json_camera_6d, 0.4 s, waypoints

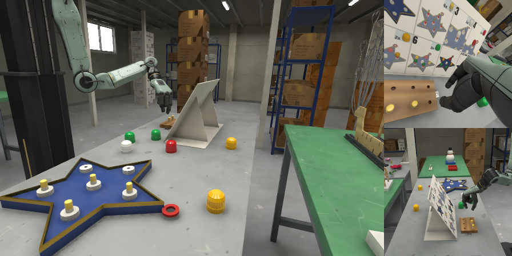R -143 -97 1127, -2 96 27, 58 23 -78, 13, tips 19 33 149, 20 79 151, 8 52 89, -13 48 80. Base. Camera 330, 3 -96 -28
{"arm": {"position": [-0.143, -0.097, 1.127], "rotation": [0.813, -0.140, 0.565, 0.582, 0.235, -0.779], "gripper": 0.013, "thumb": [0.019, 0.033, 0.149], "index": [0.020, 0.079, 0.151], "middle": [0.008, 0.052, 0.089], "ring": [-0.013, 0.048, 0.080]}, "base": [0.000, 0.000, 0.000]}

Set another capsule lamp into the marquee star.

{"arm": {"position": [-0.130, -0.096, 1.194], "rotation": [0.820, -0.140, 0.555, 0.572, 0.249, -0.781], "gripper": 0.013, "thumb": [0.019, 0.033, 0.149], "index": [0.020, 0.079, 0.150], "middle": [0.007, 0.052, 0.089], "ring": [-0.013, 0.048, 0.079]}, "base": [0.000, 0.000, 0.000]}
